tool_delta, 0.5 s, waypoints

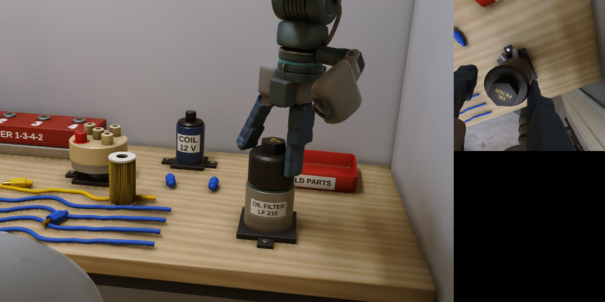R 109 315 840, -1 100 -1, 69 0 -72, 83. Camera 429, 1 33 94, 100 -4 0

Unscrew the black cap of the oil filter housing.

R494502500500501520501
